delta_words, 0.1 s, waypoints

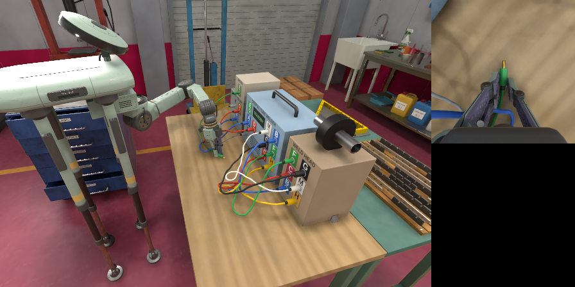R 13 706 936, 21 97 -15, -58 0 -82, 16. Base. Camera 1549, 0 57 82, 100 0 0

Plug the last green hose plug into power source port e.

R right 1 tipaway 0 open 6 B500500500
